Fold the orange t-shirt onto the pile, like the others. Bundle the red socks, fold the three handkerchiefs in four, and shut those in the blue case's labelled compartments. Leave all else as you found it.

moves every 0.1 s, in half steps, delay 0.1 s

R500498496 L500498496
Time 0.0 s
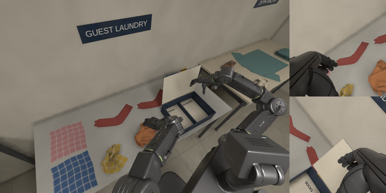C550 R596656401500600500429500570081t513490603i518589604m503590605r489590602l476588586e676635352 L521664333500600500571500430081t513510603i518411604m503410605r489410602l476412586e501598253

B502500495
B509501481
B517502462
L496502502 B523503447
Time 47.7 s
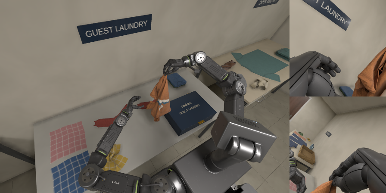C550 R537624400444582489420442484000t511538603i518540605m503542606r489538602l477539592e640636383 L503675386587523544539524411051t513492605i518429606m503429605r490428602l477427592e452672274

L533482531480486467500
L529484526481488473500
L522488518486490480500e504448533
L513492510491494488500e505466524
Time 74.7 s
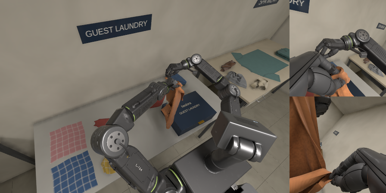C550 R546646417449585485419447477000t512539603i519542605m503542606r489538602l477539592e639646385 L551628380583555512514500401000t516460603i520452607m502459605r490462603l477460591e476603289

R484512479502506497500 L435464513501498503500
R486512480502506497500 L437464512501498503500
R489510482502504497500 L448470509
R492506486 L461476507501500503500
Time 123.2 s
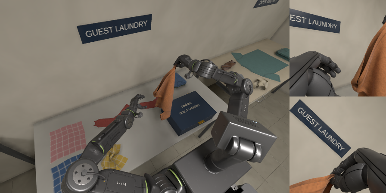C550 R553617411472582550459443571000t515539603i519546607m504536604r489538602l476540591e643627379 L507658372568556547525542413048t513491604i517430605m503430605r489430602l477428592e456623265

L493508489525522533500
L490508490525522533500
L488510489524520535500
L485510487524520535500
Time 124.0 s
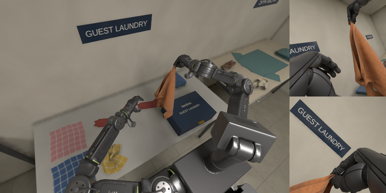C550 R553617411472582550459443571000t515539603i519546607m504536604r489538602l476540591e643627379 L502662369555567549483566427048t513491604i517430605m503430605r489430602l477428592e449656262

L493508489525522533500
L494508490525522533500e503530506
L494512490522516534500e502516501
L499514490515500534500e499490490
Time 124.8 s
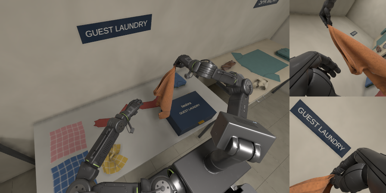C550 R553617411472582550459443571000t515539603i519546607m504536604r489538602l476540591e643628379 L500668367526574562453565441048t513491604i517430605m503430605r489430602l477428592e449656258

Re496500502 L511512493506474526500e500502500
L507514495507470527500
L506514497509466528500
L506512497509468528500
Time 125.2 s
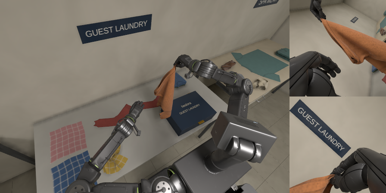C550 R553617411472582550459443571000t515539603i519546607m504536604r489538602l476540591e643628379 L501671366502575567453560435048t513491604i517430605m503430605r489430602l477428592e449658259

L506510497508472523500
L505506496506480517500
L504504498
hold
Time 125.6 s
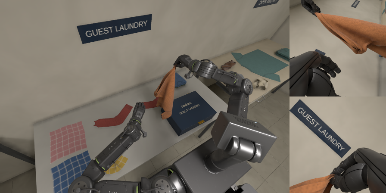C550 R553617411472582550459443571000t515539603i519546607m504536604r489538602l476540591e643628379 L501672366486571568456557431048t513491604i517430605m503430605r489430602l477428592e449662261

hold
hold
hold
hold
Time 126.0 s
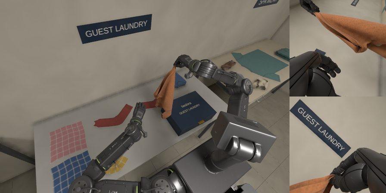C550 R553617411472582550459443571000t515539603i519546607m504536604r489538602l476540591e643628379 L501672366485571569455557431048t513491604i517430605m503430605r489430602l477428592e449662262

hold
hold
L503498499
hold
hold
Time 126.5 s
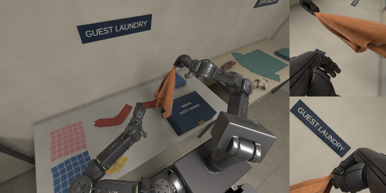C550 R553617411472582550459443571000t515539603i519546607m504536604r489538602l476540591e643628379 L501672366485571569455557431048t513491604i517430605m503430605r489430602l477428592e449662262

hold
hold
hold
hold
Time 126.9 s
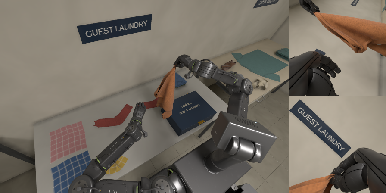C550 R553617411472582550459443571000t515539603i519546607m504536604r489538602l476540591e643628379 L501672366485571569455557431048t513491604i517430605m503430605r489430602l477428592e449662262

hold
L501500498
hold
hold
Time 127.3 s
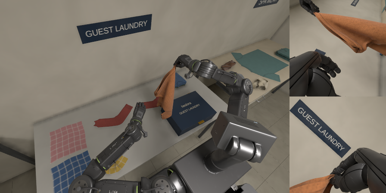C550 R553617411472582550459443571000t515539603i519546607m504536604r489538602l476540591e643628379 L501672366485571569455557431048t513491604i517430605m503430605r489430602l477428592e449662262

hold
hold
hold
hold
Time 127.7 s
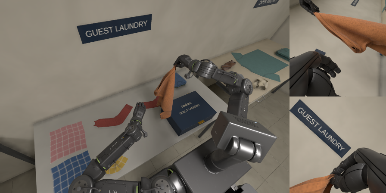C550 R553617411472582550459443571000t515539603i519546607m504536604r489538602l476540591e643628379 L501672366485571569455557431048t513491604i517430605m503430605r489430602l477428592e449662262

hold
hold
hold
hold
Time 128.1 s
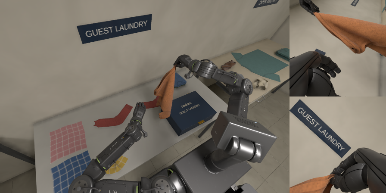C550 R553617411472582550459443571000t515539603i519546607m504536604r489538602l476540591e643628379 L501672366485571569455557431048t513491604i517430605m503430605r489430602l477428592e449662262

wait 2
R501498498500496500500e506496497 L503500499503504502500
R502498501500492500500e511494493 L506500501506508506500
R502498501500488500500e517494491 L510504503508512509500
R501498503500484500500 L514504504511516513500
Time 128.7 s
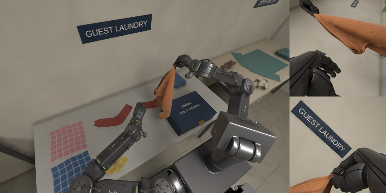C550 R553617411471582549458443571000t515539603i519546607m504536604r489538602l476540591e644627379 L501672366485570570453557433048t513491604i517430605m503430605r489430602l477428592e449662262

R501498503500482500500 L518506506512518516500
R500500504500480500500 L517506507513518517500
R500500504500480500500 L516506509513518517500
R498498503500480500500 L514506508514518515500
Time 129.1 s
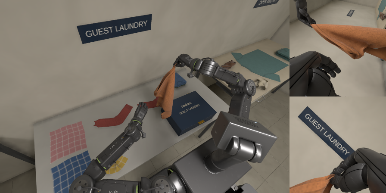C550 R552617412467582546451443566000t515539603i519546607m504536604r489538602l476540591e647628378 L504673368486564576442557442048t513491604i517430605m503430605r489430602l477428592e449664263

R500498504500482500500 L515506506514520515500
R500498504500482500500 L516506505514520515500
R500498504500480500500 L515504506513520517500
R500498504500480500500 L514504508513518517500
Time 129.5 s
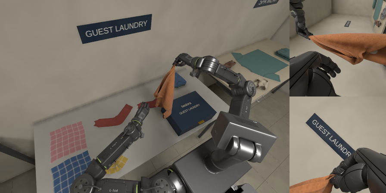C550 R552617413461583541442444559000t515539603i519546607m504536604r489538602l476540591e649631378 L507674370491555583429555456048t513491604i517430605m503430605r489430602l477428592e450665264

R500498504500480500500 L516506509512518516500
R498498503500480500500 L516506509513518514500
R498498503500480500500 L515506506514520515500
R498498503500480500500 L515506506514520515500
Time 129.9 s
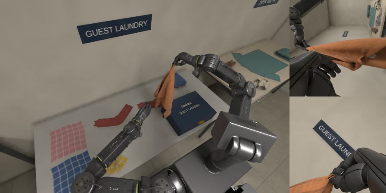C550 R551617414457583536436444553000t515539603i519546607m504536604r489538602l476540591e649632378 L509675372494548587421551467048t513491604i517430605m503430605r489430602l477428592e450665265

R500498504500482500500 L515506506513520517500
R498498503500482500500 L514506508513518517500
R500498504500480500500 L514504508513518517500
R498498503500480500500 L514506508512518516500
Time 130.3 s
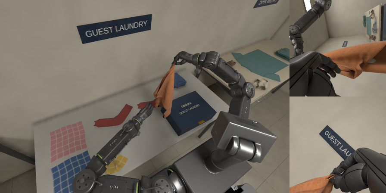C550 R551617415454583531430444545000t515539603i519546607m504536604r489538602l476540591e650634379 L512676373501540591413545481048t513491604i517430605m503430605r489430602l477428592e450665267

R497498505500480500500 L514506508512520516500
R497498505500482500500 L514506508513518514500
R498500503500480500500 L514504508514520515500
R498498503500480500500 L514506508514518515500
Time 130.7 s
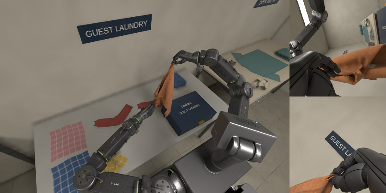C550 R550617417451583525425445536000t515539603i519546607m504536604r489538602l476540591e648635380 L514677375508533594407537495048t513491604i517430605m503430605r489430602l477428592e450663270

R500498504500480500500 L514504508513520517500
R498498503500482500500 L515506506513518517500
R498498503500482500500 L514504508513518517500
R498498503500480500500 L514506508512518516500
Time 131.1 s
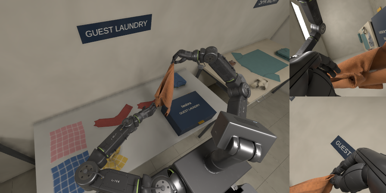C550 R550617418448583518421445526000t515539603i519546607m504536604r489538602l476540591e646637381 L517678377517526595404527510048t513491604i517430605m503430605r489430602l477428592e451662275

R497498505498480499500 L514504508512518516500
R497498505500480500500 L512504507513520517500
R497500505500482500500 L514506508514520515500
R498498503500482500500 L511506509514518515500
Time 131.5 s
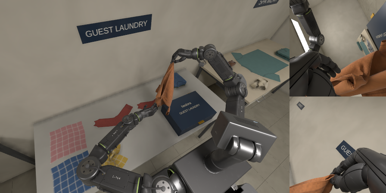C550 R549617419446584511418445517000t515539603i519546607m504536604r489538602l476540591e643638383 L520679379526520594404516523048t513491604i517430605m503430605r489430602l477428592e452661280

R498498503500480500500 L514504508513518514500
R496498502500480500500 L514504508512518516500
R497498501500484500500 L512504507511516513500
R498498499500488500500 L509504505507512511500
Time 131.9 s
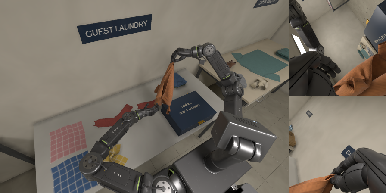C550 R548617420446584506417445508000t515539603i519546607m504536604r489538602l476540591e639639384 L522680381534516593406506533048t513491604i517430605m503430605r489430602l477428592e453660283

hold
R500498496500496500500 L501498498502502504500
R500498496
hold
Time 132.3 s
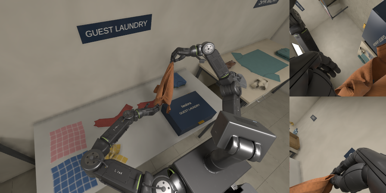C550 R548617420445584503416445504000t515539603i519546607m504536604r489538602l476540591e637639384 L523680382538515591408501538048t513491604i517430605m503430605r489430602l477428592e453660285

hold
hold
hold
L502498497
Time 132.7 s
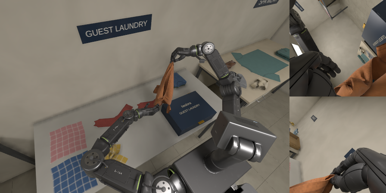C550 R548617420445584502416445503000t515539603i519546607m504536604r489538602l476540591e637639385 L523680382538514591408500538048t513491604i517430605m503430605r489430602l477428592e453660285

hold
hold
hold
hold
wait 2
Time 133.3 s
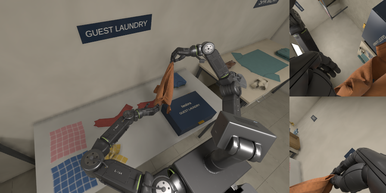C550 R548617420445584503416445503000t515539603i519546607m504536604r489538602l476540591e637639385 L523680382538514591408500538048t513491604i517430605m503430605r489430602l477428592e453660285

hold
hold
hold
hold
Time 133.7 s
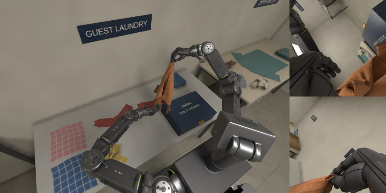C550 R548617420445584503416445503000t515539603i519546607m504536604r489538602l476540591e637639385 L523680382538514591408500538048t513491604i517430605m503430605r489430602l477428592e453660285

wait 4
Ri495470483
Lt500501500i500499500m500499500r500499500l500499500
L505500503t500507500i500494500m500493500r500493500l500496499
L511500513497500501500i500493500m500492500
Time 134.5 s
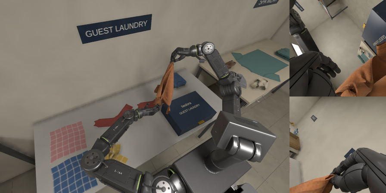C550 R548617420445584503416445503000t515539603i519546607m504536604r489538602l476540591e637639385 L523680382538514591408500538049t513492604i517430605m503430605r489429602l477427592e453660286

L521500528496498502500t500506500m500494500r500494500l500496499
L530500540495496501500l500497499
L536502546494496503500
L539504548492496502500
